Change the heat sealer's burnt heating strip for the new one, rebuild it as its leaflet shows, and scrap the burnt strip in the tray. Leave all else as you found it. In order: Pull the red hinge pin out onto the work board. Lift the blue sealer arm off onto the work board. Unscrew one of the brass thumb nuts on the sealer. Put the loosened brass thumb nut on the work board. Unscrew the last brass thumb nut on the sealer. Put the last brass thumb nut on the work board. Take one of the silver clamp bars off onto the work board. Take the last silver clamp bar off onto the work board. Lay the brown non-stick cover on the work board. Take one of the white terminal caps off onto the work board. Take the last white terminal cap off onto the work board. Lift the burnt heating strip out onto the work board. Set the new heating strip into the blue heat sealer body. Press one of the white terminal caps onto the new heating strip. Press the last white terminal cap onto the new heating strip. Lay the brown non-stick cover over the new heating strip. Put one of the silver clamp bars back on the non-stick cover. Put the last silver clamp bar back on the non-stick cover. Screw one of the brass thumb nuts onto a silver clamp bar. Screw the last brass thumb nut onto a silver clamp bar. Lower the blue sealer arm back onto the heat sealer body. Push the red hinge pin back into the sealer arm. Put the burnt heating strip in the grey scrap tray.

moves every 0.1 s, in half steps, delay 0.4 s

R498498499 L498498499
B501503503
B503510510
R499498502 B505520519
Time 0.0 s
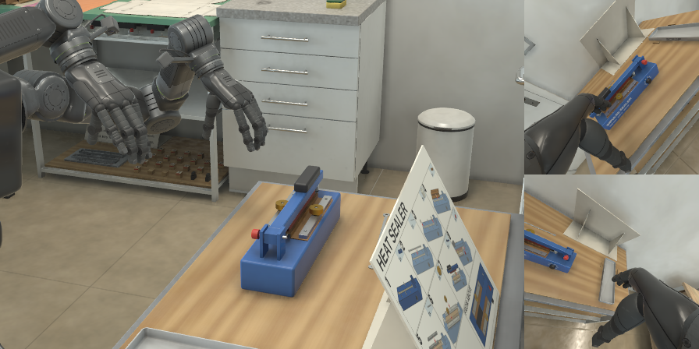C523 R440614554500600500581500441096t515488623i521606624m504606625r487607622l472604602e374574503 L482640629500600500419500559096t515512623i521394624m504394625r487393622l472396602e437644695

B508531529
B510540538
B511548545
L498498502 B512554551
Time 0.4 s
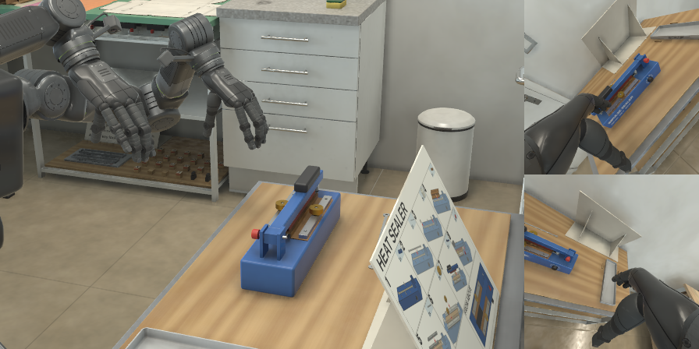C523 R442614556500600500582500442096t515488623i521606624m504606625r487607622l472604602e377574504 L483640633500600500418500558096t515512623i521394624m504394625r487393622l472396602e437644697

B513558555
B514559556
B514560556
B513558555
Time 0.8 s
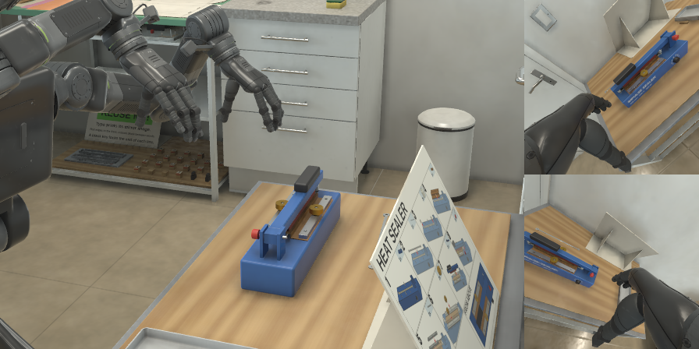C523 R460614581500600500588500452096t515488623i521606624m504606625r487607622l472604602e399574519 L492640661500600500412500548096t515512623i521394624m504394625r487393622l472396602e439645717

B512554551
B511548545
B510540538
B508531530
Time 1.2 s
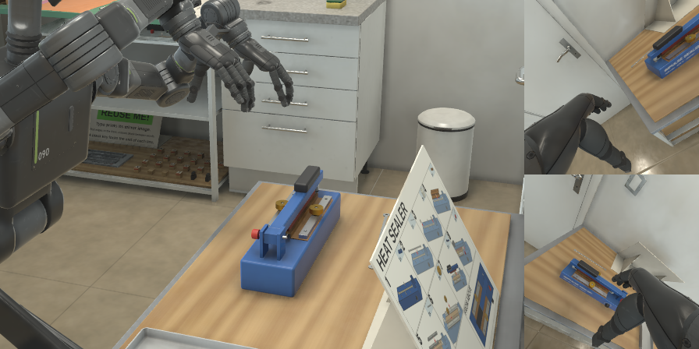C523 R481614618500600500594500467096t515488623i521606624m504606625r487607622l472604602e429574547 L499640703500600500406500533096t515512623i521394624m504394625r487393622l472396602e437645748

B505520520
B502510510
hold
hold
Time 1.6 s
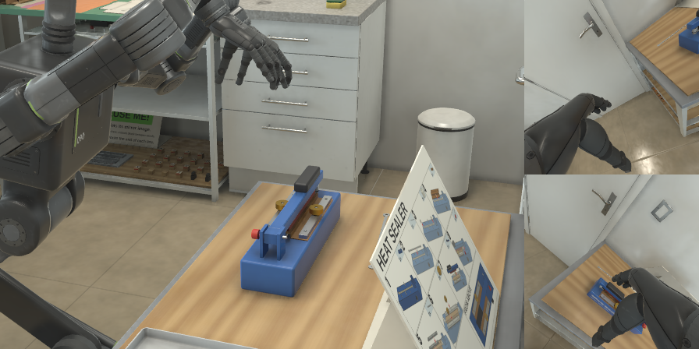C523 R492614649500600500598500479096t515488623i521606624m504606625r487607622l472604602e451574573 L499640735500600500402500521096t515512623i521394624m504394625r487393622l472396602e432644774

hold
hold
hold
hold
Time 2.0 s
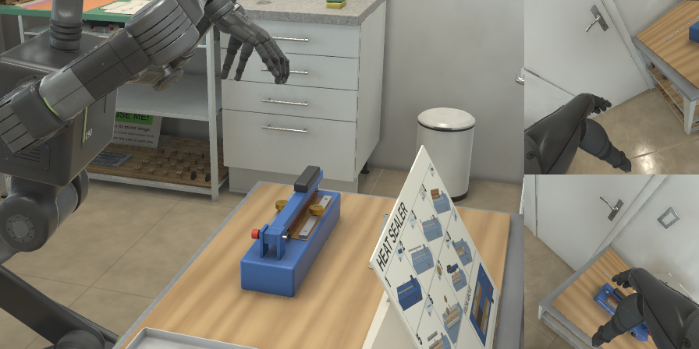C523 R493614655500600500598500482096t515488623i521606624m504606625r487607622l472604602e456574580 L498640741500600500402500518096t515512623i521394624m504394625r487393622l472396602e430644781

hold
hold
hold
hold
